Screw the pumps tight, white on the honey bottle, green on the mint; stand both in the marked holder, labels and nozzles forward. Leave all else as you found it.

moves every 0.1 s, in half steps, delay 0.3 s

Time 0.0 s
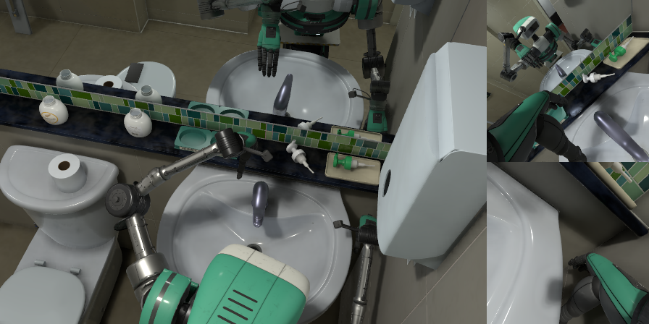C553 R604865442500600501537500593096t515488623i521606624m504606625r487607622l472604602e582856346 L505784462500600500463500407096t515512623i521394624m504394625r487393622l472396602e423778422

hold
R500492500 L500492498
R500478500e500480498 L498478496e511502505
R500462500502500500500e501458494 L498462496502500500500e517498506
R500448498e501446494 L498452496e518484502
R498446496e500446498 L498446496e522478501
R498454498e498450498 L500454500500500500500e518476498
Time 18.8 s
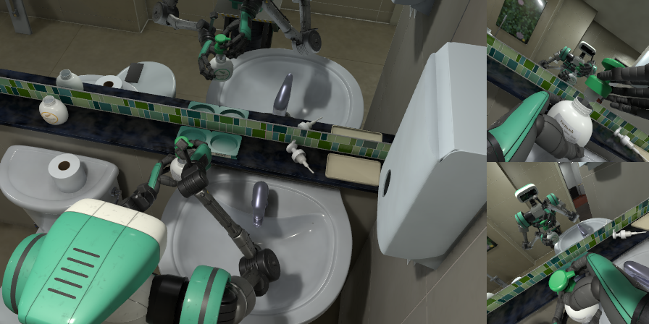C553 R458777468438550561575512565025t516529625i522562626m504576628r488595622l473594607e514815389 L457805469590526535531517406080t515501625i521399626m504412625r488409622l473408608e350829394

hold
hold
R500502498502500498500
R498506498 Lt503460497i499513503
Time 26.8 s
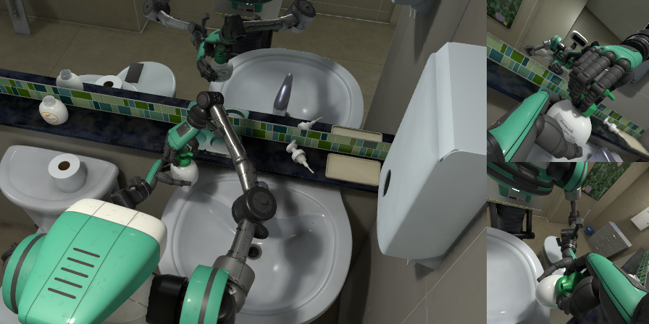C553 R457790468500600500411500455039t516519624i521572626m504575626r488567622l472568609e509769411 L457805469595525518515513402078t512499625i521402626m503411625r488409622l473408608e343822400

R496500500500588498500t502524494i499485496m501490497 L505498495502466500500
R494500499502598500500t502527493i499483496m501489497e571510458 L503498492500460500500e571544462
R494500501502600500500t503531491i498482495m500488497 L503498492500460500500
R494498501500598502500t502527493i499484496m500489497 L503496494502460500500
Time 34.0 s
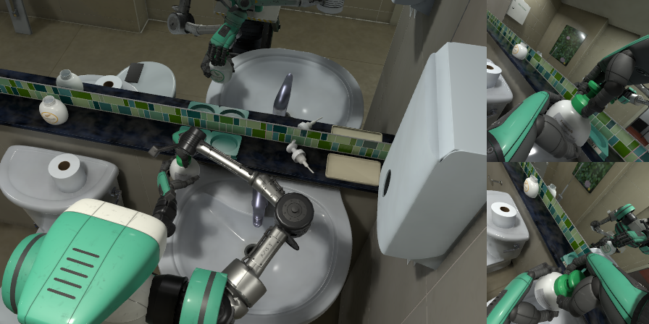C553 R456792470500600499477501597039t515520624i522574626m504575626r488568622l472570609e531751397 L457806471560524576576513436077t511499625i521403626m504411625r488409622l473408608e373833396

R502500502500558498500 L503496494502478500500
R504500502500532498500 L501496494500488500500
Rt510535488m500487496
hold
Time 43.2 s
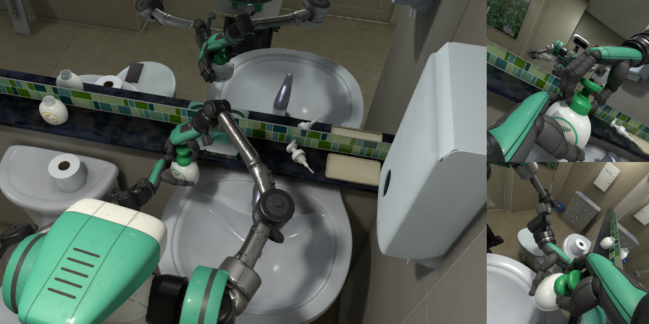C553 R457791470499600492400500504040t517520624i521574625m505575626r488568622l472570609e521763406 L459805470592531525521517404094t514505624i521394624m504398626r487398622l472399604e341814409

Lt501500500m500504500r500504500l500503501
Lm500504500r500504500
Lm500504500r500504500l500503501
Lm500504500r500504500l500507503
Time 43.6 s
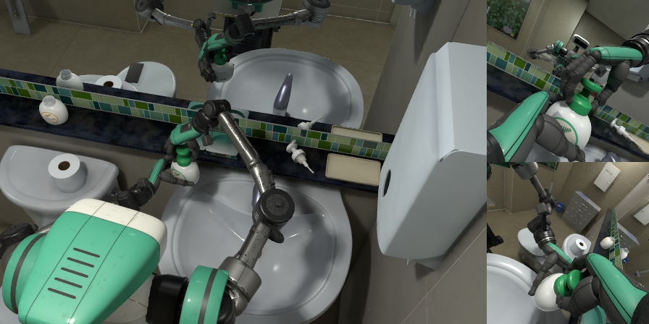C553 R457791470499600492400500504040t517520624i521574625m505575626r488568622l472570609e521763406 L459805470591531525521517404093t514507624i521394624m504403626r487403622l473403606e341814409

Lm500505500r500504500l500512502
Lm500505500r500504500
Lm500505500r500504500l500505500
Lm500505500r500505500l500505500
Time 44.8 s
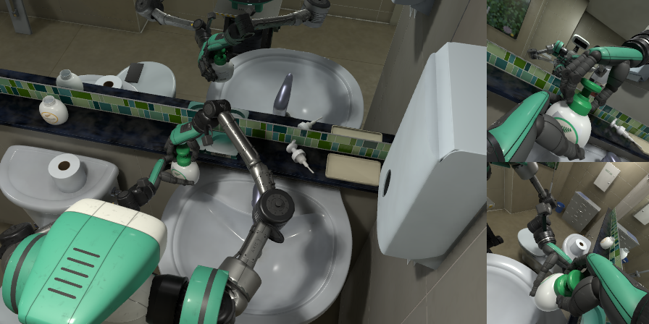C553 R457791470499600492400500504040t516520624i521574625m505575626r488568622l472570609e521763406 L459805470592531525521517404081t515503625i521399626m504414625r487411622l472408608e341814409

Rt503531491i499482496m500488497
Rt503528492i499484496m500489497
Rt502517496i499490498m500493498
R500496500t500503500i500498500m500499500
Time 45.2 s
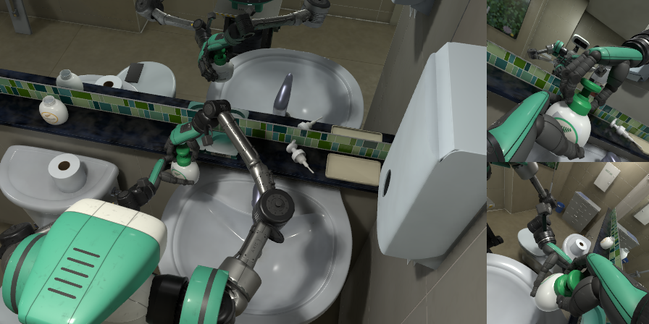C553 R457791470499600492400500504039t515520624i521574625m505575626r488568622l472570609e521763406 L459805470592531525521517404077t515502625i521405627m504414625r487410622l472409608e341814409

R500494500t500499500i500501500m500501500r500501500l500501500
Rt500499500i500501500m501501500r500502500l500502500
R502490498504498498500t500499500i500502500m501502500r500503500l500503500 L500500500502498500500
R505478493512496499500t500498500i500502500m500502500r500503500l500503500 L502500502506494499500
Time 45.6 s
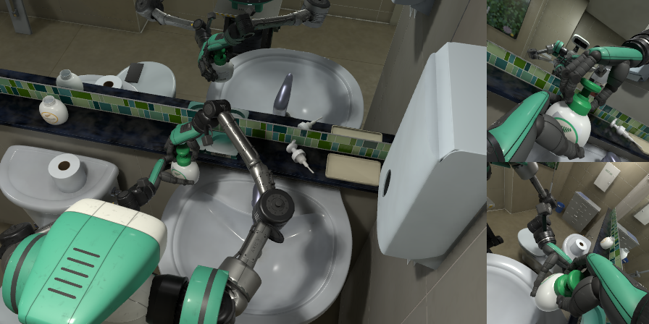C553 R457791470499600492400500504041t515520624i521575626m504575626r488568622l472570609e521763406 L459805470591531525521517404078t515501625i521403627m504414625r487410622l472409608e341814409

R507468489516494500500t500492500i500507500m500507500r500510500l500511500 L502498502508488499500
R503464492510492499500t500488500i500512500m499511499r500513500l500517500 L502496502510486499500
R498464498502492500500i500508500m500508499r500513500 L500496500508490499500
R496470500t500495500r500509500 L498498502504494500500e504502500
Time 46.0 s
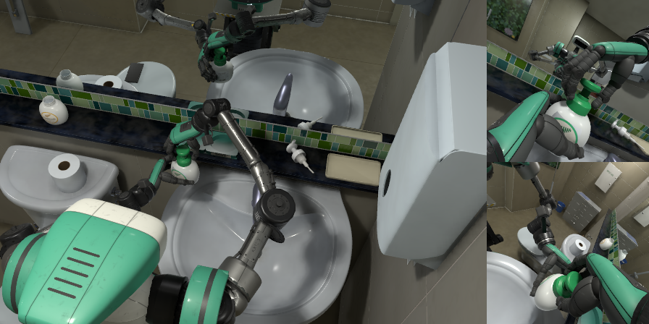C553 R457789470500600496400500503045t515517625i521577626m505578626r488571622l472573609e522762405 L459806471591531528523519405078t514501625i521404627m503414625r487410622l472409608e342815408

R498480500r500505500
R498490500
hold
hold
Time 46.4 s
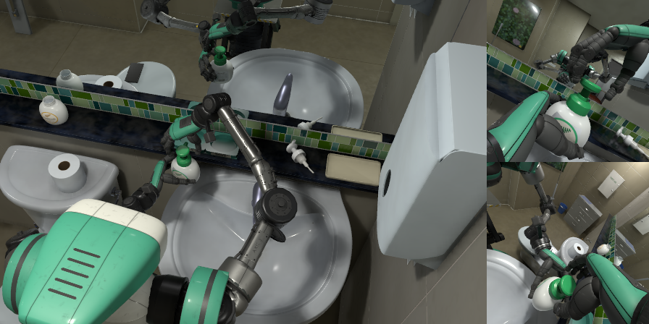C553 R457781469500600500400500498066t515506625i521587626m504588625r487585622l472589609e522759405 L459805471589529536530524408078t514501625i521404627m503414625r487410622l472409608e345818407

hold
Li499512502m501511499
hold
L500496498
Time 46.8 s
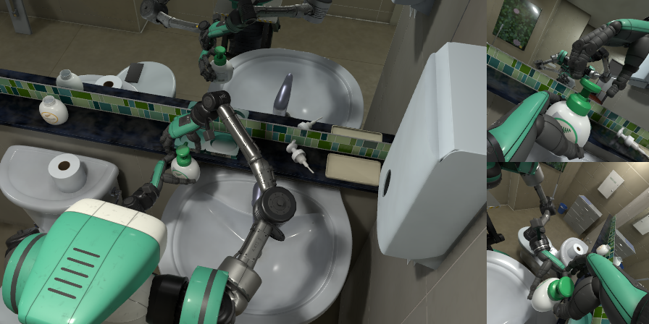C553 R457780469500600500400500498066t515506625i521587626m505588625r487587622l473589609e521759405 L459805472588529537530524408078t514501625i521404627m503414625r487410622l472409608e345818407

hold
hold
hold
R498502502t500504500i500497500m499496500r500496500l500498500
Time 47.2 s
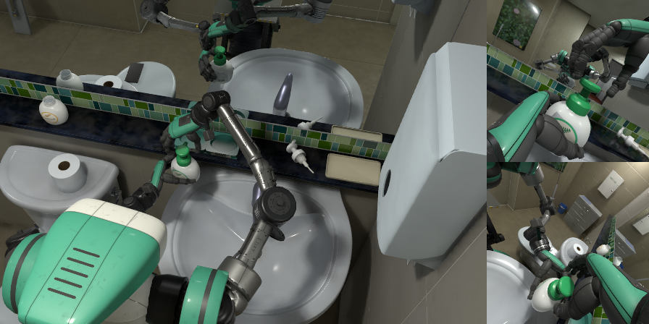C553 R457780469500600500400500498066t515506625i521587626m505588625r487587622l473589609e521759405 L459805472588529537530524408078t514501625i521403627m504414625r487410622l472409608e345818407

R498502504t500509500i500492500m499490500r500490500l500492500 L498498498
R500502504t500511500i500489500m500488500r500488500l500491500 L498498498498500502500
Rt500511500i500489500m500488500r500488500
R500500502t500510500m500495500r500495500l500493499
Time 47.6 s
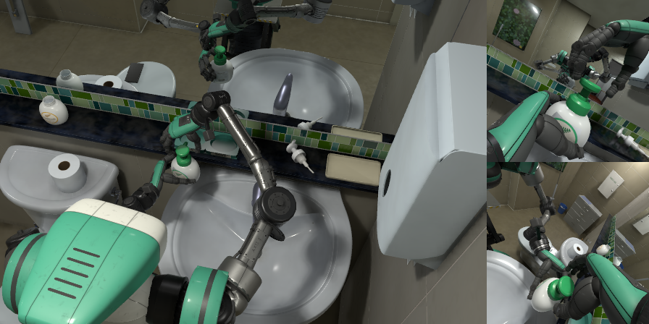C553 R457780469500600500400500498065t515507625i521586626m504587625r487587622l473588610e521759405 L459805471588529537530524408078t514501625i521403627m504414625r487410622l472409608e345818407

R500500500t500504500i500494500m500495500r500495500l500497499
Rt500503500i500495500m500501500l500497500
Rt500505499i499496499m500499500r500494500l500494500
Rt501517496i499491498m500496499
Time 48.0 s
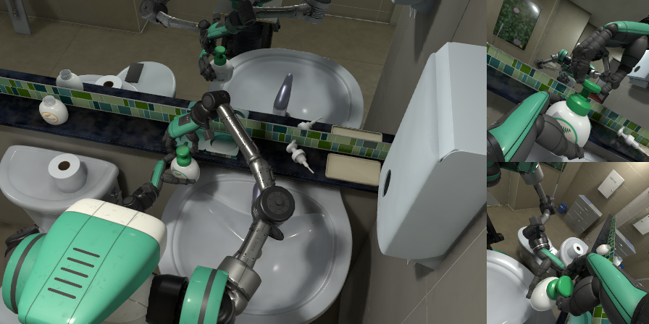C553 R457781470500600500400500498039t515520625i521574626m504574625r487573622l473577610e520759406 L459805471588530536530523408078t514501625i521403627m504414625r487410622l472409608e345818407

R500500500500504498500t502519495i499490497m500495498
R500498500500518498500t501513497i500492498m500496499 L500498500500494500500
R500498500500538500500t501514497i500489498m500494499r500498500l500498500 L500498498500486500500
R500498498502562500500t501513497e548490467 L500498496500476502500
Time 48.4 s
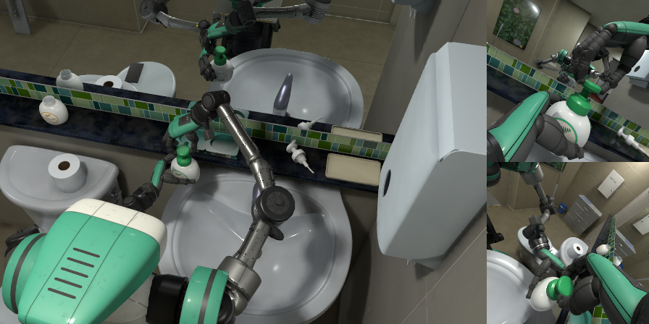C553 R457781470500600500400500498035t515522624i521572626m504573625r487568622l473570609e520759406 L459805471588530536530523408078t514501625i521403627m504414625r487410622l472409608e345818407

R500498498502582500500t501512497 L503498494502468502500
R500498498500592500500i499490498m501495499 L503498494502464500500t503465499i499512502m501511499
R498498500500594500500t502514497e528460469 L500498496500464500500e561524495
R496500500500594500500 L500498498500464500500
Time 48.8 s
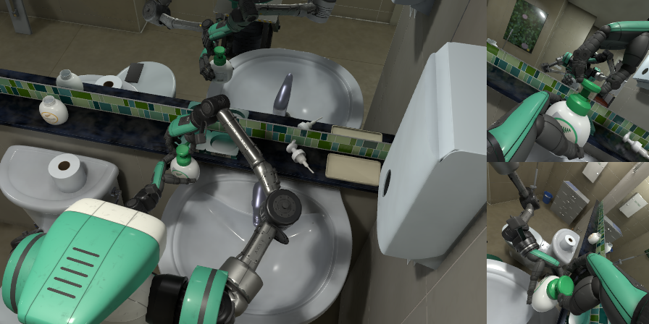C553 R457781470501600500403501526034t515523624i522572626m504573625r488565622l473568609e526758402 L458805472584531545539523411078t514501625i521403627m504414625r487410622l472409608e349821407

R496498500500594500500 L500498498502464500500
R498500502500594500500 L500500498500466500500
R500498502502594500500t502513497i499492498e462452512 L502498498500466498500
R500498502502594500500 L502498498500464498500
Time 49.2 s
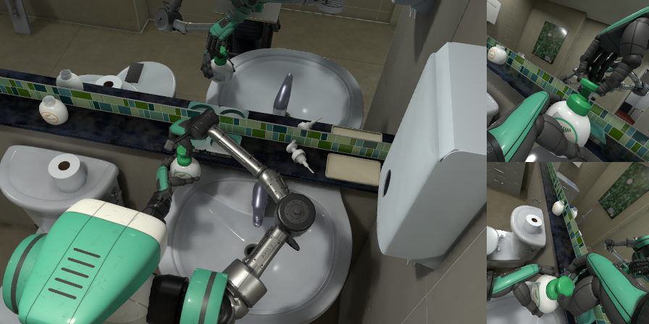C553 R457781470501600500442501582034t515523624i522571626m504572626r488565622l473567609e532750395 L458805472569531566561524425078t514501625i521403627m504414626r487410622l472409608e363827405

R500498502500594500500 L502496496500464500500
R500500502500594500500e426470530 L502498496500466500500e562496503
R500498502500592500500 L502498498502466500500
R500498502500574500500 L500498498500472500500
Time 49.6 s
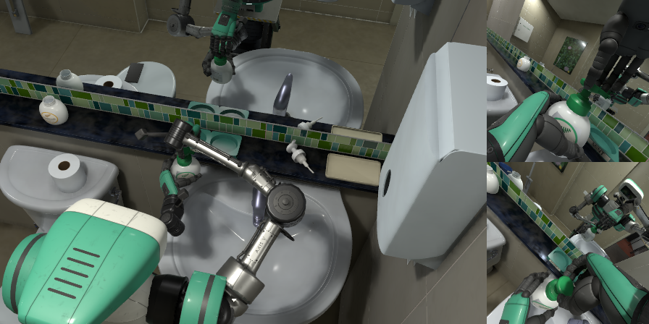C553 R456781470500600500509500600034t515522624i521572626m504572626r488565622l473567609e525741398 L458805472549530582579523444078t514501625i521403627m504414626r487410622l472409608e377829404

R500498500500550498500t501515497i499491498 L500498498500482500500
R500500498500526498500 Lt504465499i498511502
Rt507515497 L500498498500496498500
L498498498500498498500
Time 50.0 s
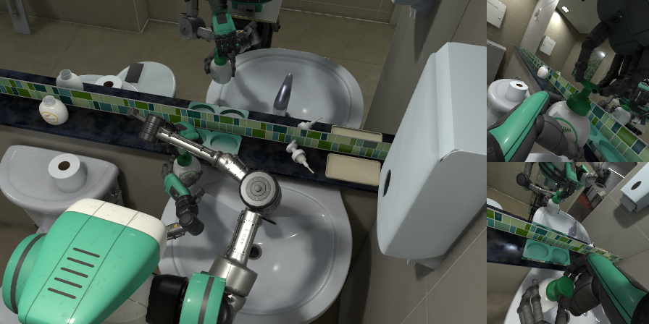C553 R456781471500600500567500574034t514522624i521571625m504572626r488565622l473567609e511737404 L457805472528531591590524465078t514501625i521403627m504414626r487410622l472409608e390828404

Rt510514498i499494499
R500500500500502502500
R500500500500510502500 L500500498500496498500
R500500500500520500500t510513498m499496499 L500498498500492498500
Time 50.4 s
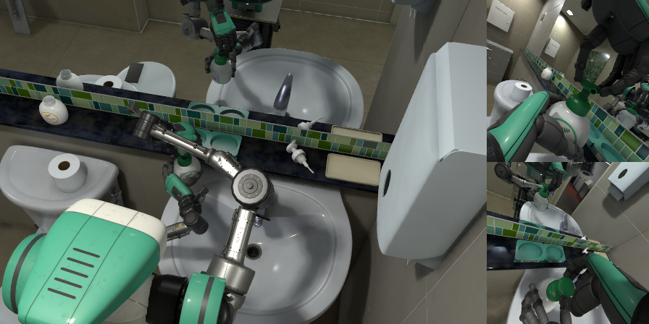C553 R457781471501600500575499566034t510522624i521570625m505572626r488565622l473567609e507737405 L458805472524531592592524468079t513501625i521402626m504413626r487410622l472409608e392828404

R500500500500524500500i499494499e475494505 L500498498502490500500t506465499i497512502e513490508
R500500500498522500500t507512498i499496499e476488501 L498498498502490500500
R500498500498514500500t503510498 L498498500500494498500
R500498498500506500500t499507499i500499500 Le501496506
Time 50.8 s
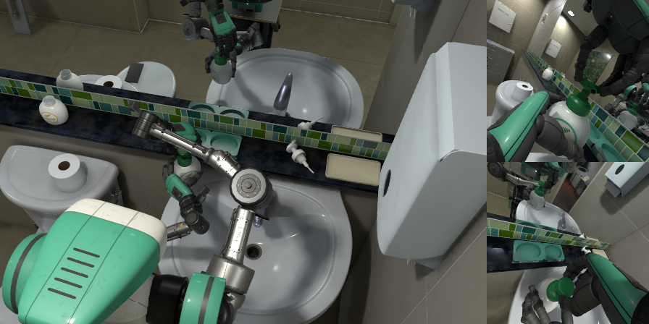C553 R457781471500600501580499560034t514522624i521570625m504572626r488565622l473567609e506737405 L458805472522531593592524470079t513501625i521402626m504413626r487410622l472409608e393827404

Rt498506499i500501500m500497499
R502500498
Rt499505499m500498499
R500500500t500502500i500499500m500499500
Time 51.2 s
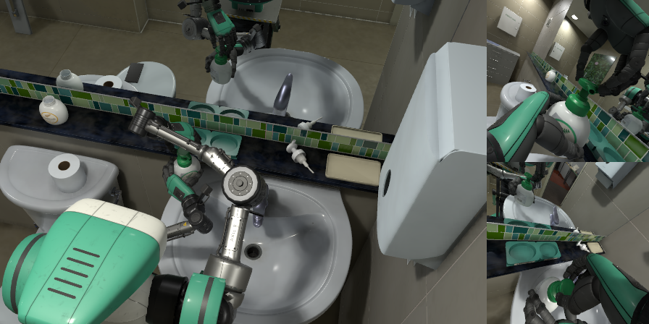C553 R456781471501600500586499551031t519523624i521567625m503571626r488565622l473567609e502735406 L457805472518530594594524474078t514501625i520403627m504414626r487410622l472409608e395826405

R500498500t501500500i500499500m500501500r500501500l500501500
Rt500499500i500501500m500502500r500502500l500502500 L498496500500500500500
R500498498t500499500i500502500m500503500r500503500l500503500
R500494498t499499500i500503500m500503500r500503500l500503500 L500498500
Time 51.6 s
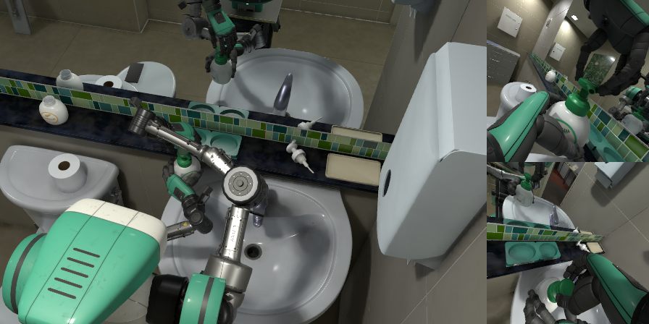C553 R456781471500600500586499551033t518522625i521568625m503571625r488565622l473567609e502735406 L458805472518530594594524475078t514501625i520403627m504414626r487410622l472409608e395826406

R498488498t498496499i500507500m500505500r500507500l500507500
R498476500t497490499i500512500m500510500r500512500l500514500
R502464500t496486499i500514500m500511500r500517500l500516500e491474489 Lt501465499i500510502m500511499
R514462504500500498500t497491500e494464481
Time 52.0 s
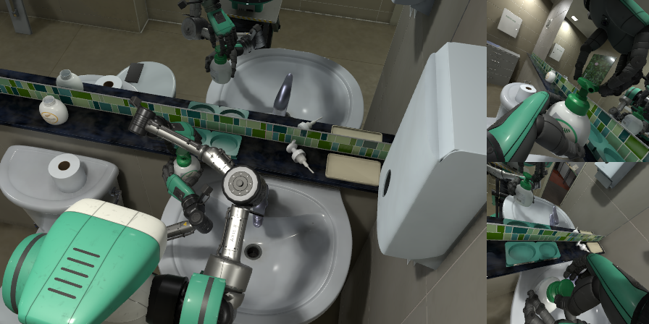C553 R456780471500600500586499551038t520519625i521570625m503574625r487568622l473570609e502735406 L457805472517530594593525475078t516501625i519403626m504414626r487410622l472409608e395826406

R529468509498500496500t498497500m501504500e502474484 L500498500
R554490516499500494500i500502500l500501500 L507498509500506500500
R574512525497502492500l500501500 L516498520500514500500t500466499i500512502m501511499
R585526528497502492500 L532498540500524500500
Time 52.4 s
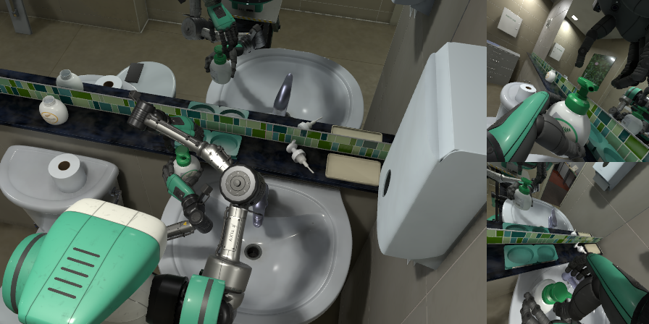C553 R458774472501600500586499551064t516506624i521584625m503585625r487584622l472587609e501730403 L457805472518530594594524475079t516501625i519401626m503414626r487410622l472409608e395826406

R589528531497502490500 L542496557498536500500
R589530529497502490500e531514496 L550496570498544502500
R587530528497502490500e527512495 L557494577500550502500
R587530528497502490500e525516497 L561494582500552502500
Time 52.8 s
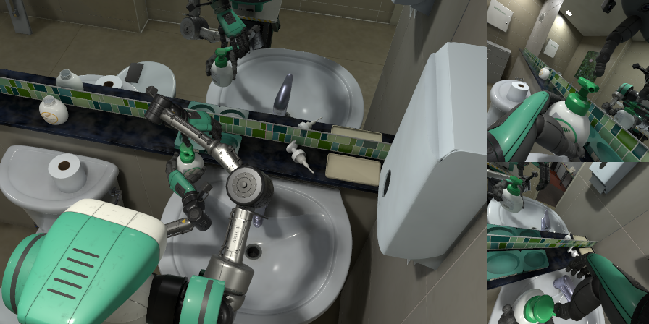C553 R472775476506600498586495550064t515507624i521586625m504587625r487586622l472589609e507731402 L461805477527530592591524465078t515501625i520403626m503413626r487410622l472409608e393825407

R589530529499502490500e522516499 L559494581498552502500
R589532529499502490500 L555496577498548502500
R587528528497502488500 L547492566500542502500e492460537
R590530527497502488500e517532506 L533494546500530502500e495468530
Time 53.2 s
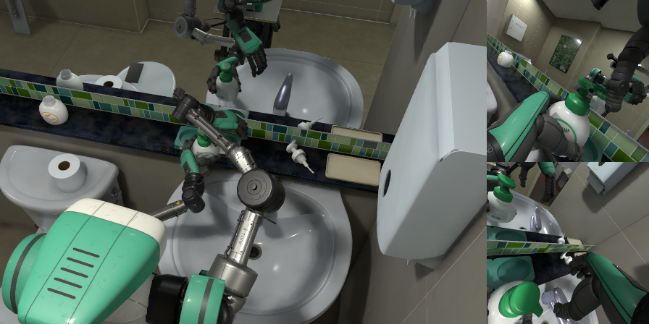C553 R492781483514599495586490549064t515507624i521586625m504587625r487586622l472589609e513735402 L475804493556531576573525436078t514501625i520403626m503413626r487410622l472409608e389820414

R587528528499502490500e515534506 L519494528500518500500e498478518
R588530526499502490500e509530507 L509498511500510500500e499490508
R588528526497502490500e501526508 L502496502
R586528526497500490500
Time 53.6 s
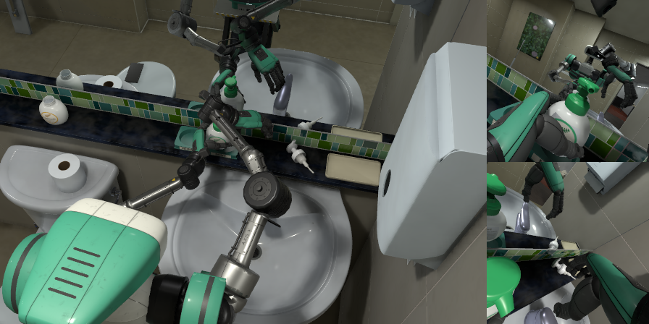C553 R512788489522597493586484548064t515507624i521586625m504587625r487586622l472589609e517740402 L486803507576533556550526417078t514501625i520403626m503413626r487410622l472409608e388813421

R575526527499500490500
R556520521501502492500
R535512512501500494500
R518504504
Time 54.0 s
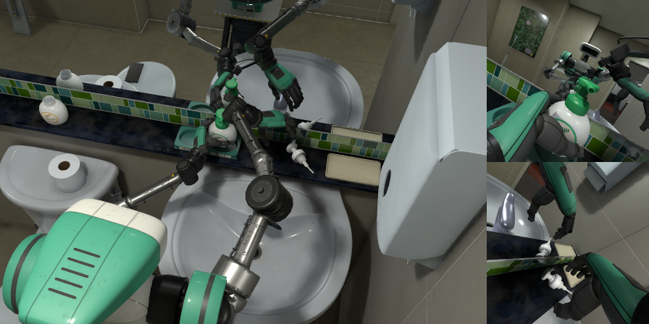C553 R532795495529595490585479548064t515507624i521586625m504587625r487586622l472589609e517747404 L488803508578533553546526415078t514501625i520403626m503413626r487410622l472409608e388812422

R504500500
Lt501466499i501509502m501512499
hold
hold
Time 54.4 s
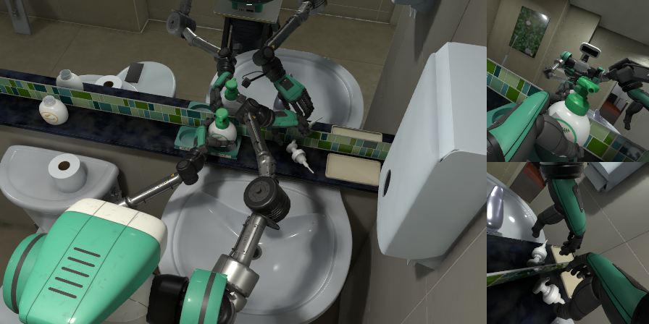C553 R542798498533594490584476548064t515507624i521586625m504587625r487586622l472589609e516751406 L488803508578533553546526415078t514501625i520403626m503413626r487410622l472409608e388812423

hold
L502506500498500500500
L504516502
L504524502496498500500
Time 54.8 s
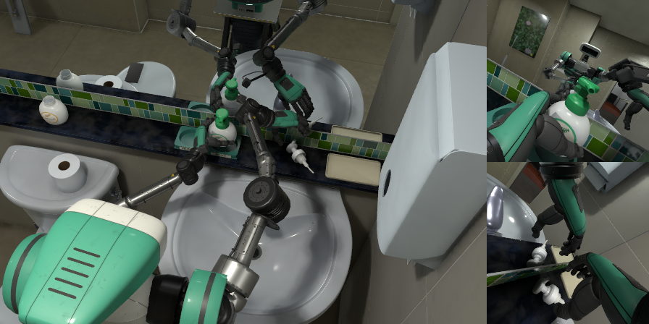C553 R541798499533594490584476548064t515507624i521586625m504587625r487586622l472589609e516751406 L488803508578533553546526415078t513500625i522401626m504413627r487410622l472409608e388812422

L504528502
L502526500
L500522498
L500516498
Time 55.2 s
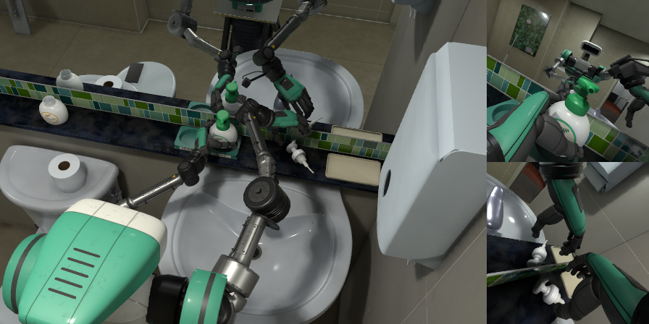C553 R541798498533594490584476548064t515507624i521586625m504587625r487586622l472589609e516751406 L488807509578534552547524415079t513500625i522401626m504413627r487410622l472409608e389813422

L500512500t503467499i498511502
L498506498
L498502498
hold
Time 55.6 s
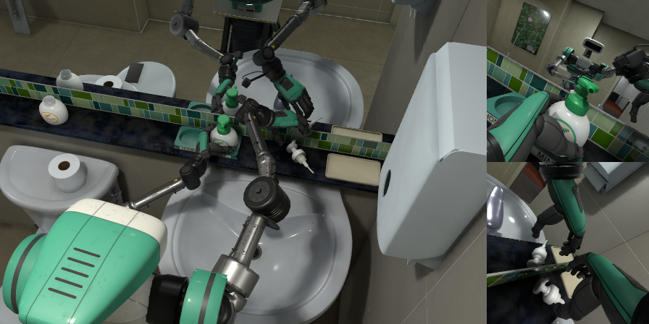C553 R541798499533594490584476548064t515507624i521586625m504587625r487586622l472589609e516751406 L489812509578534553547524415079t513500625i522401626m504413627r487410622l472409608e390814420

hold
L500502500t501483501i499505501m500506499
Lt499500500i500501500m500501500l501500500
Lt500501500i500499500m500499500r500499500l500499500
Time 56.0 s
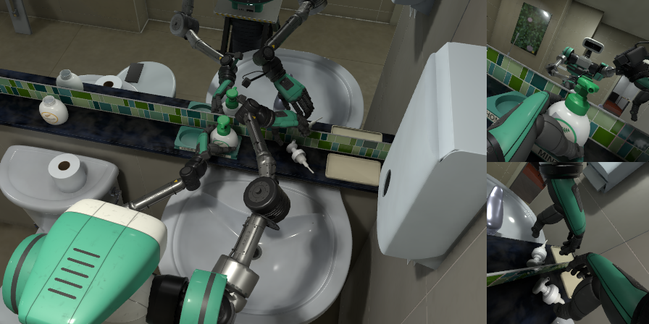C553 R541798498533594490584476548064t515507624i521586625m504587625r487586622l472589609e516751406 L489813509578534553547524415078t514500625i521402626m504413627r487410622l473408608e390814420

Lt500501500i500499500m500499500r500498500l500498499
Lt500501501i500499500m500498500r500497500l499498499
Lt500501500i499500500m500497500r500496500l499497499
Lt500504499i499498500m500487500r500490500l499493497
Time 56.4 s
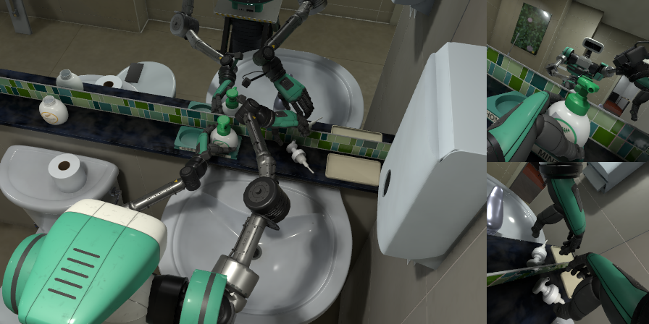C553 R541798498533594490584476548064t515507624i521586625m504587625r487586622l472589609e516751406 L489813509578534553547524415082t515503625i521400626m504412627r487410622l474408608e390814420

Lt500505498i499497499m500483499r500487500l498488494
Lt500506498i499497499r500489500
Lt500503499i499497499
Ll499495497
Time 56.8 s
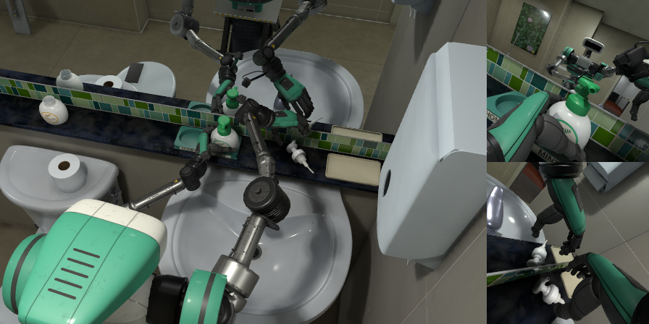C553 R541798498533594490584476548064t515507624i521586625m504587625r487586622l472589609e516751406 L489813509578534553547524415091t515507624i522397625m503407627r487404622l474405607e390814420

Lm501500500
L500498500i500501500
hold
Ll499497498
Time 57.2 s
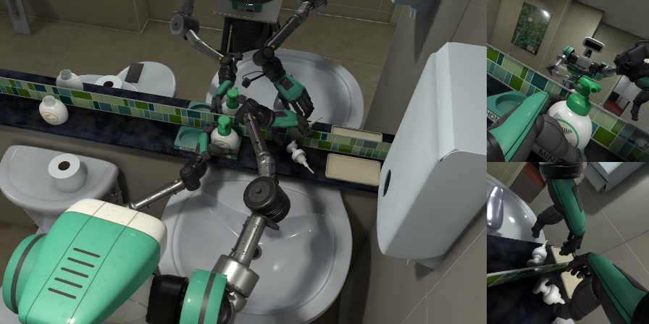C553 R541798498533594490584476548064t515507624i521586625m504587625r487586622l472589609e516751406 L489813509578534553547524415096t515512623i521393624m503393626r487393622l473399604e390814420

hold
hold
hold
hold
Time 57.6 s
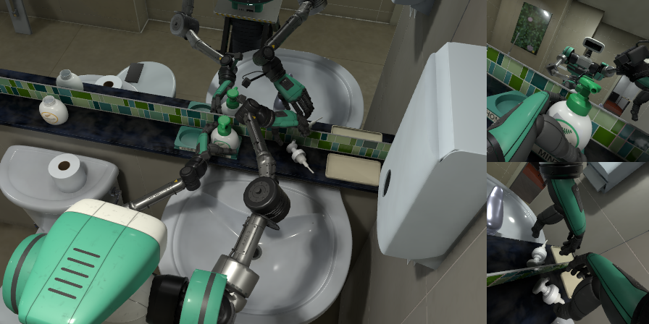C553 R541798498533594490584476548064t515507624i521586625m504587625r487586622l472589609e516751406 L489813509578534553547524415096t515512623i521395624m504393626r487393622l473399604e390814420

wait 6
L500498498
hold
L500498500
L496496498
L491492493
L480490486e474502501
L468484478
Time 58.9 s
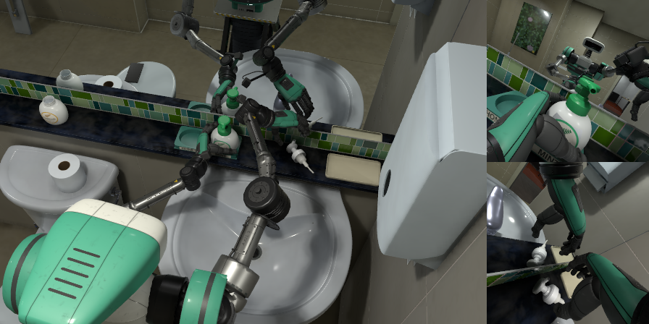C553 R541798498533594490584476548064t515507624i521586625m504587625r487586622l472589609e516751406 L489813509578534553547524415096t515512623i521394624m504393626r487393622l473399604e390814420

L455478471
L444474465
L431474468
L420480477e419504490
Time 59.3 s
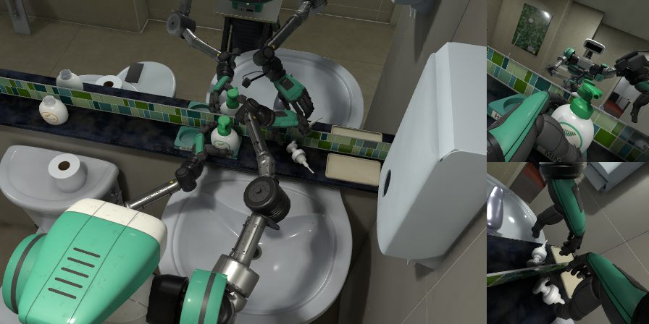C553 R541798498533594490584476548064t515507624i521586625m504587625r487586622l472589609e516751406 L485810506578534553547524415096t515512623i521394624m504393626r487393622l473399604e385815420

L409488487e413498488
L397494500500498498500e410496481
L393500506e408492475
L393502506e409486473
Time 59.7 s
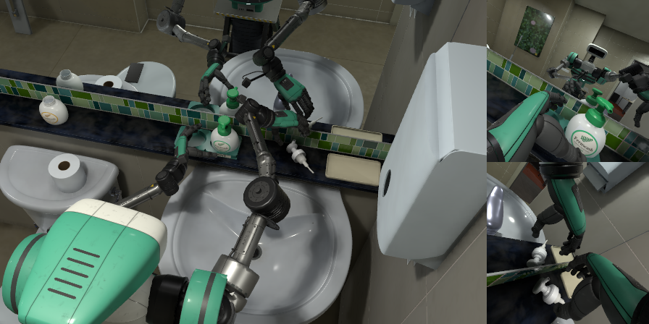C553 R541798498533594490584476548064t515507624i521586625m504587625r487586622l472589609e516751406 L470806499578534553547524415096t515512623i521394624m504393626r487393622l473398604e370818418

L395500506e409478469
L395502506502498498500e413472466
L393500506
L393502506
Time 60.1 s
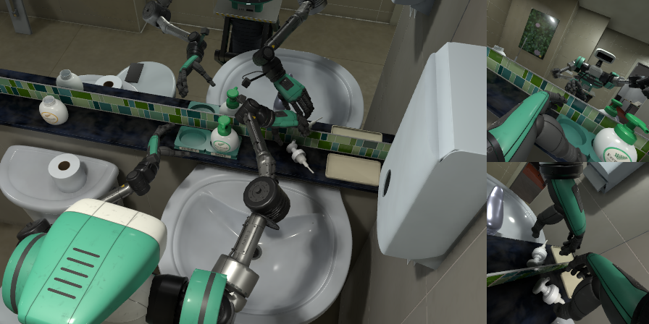C553 R541798498533594490584476548064t515507624i521586625m504587625r487586622l472589609e516751406 L447805500578533554548523416096t515512623i521394624m504393626r487393622l473398604e350816413

L395502506500498498500
L395502506e432452458
L395500506e434444458
L395500506500498500500e443444457
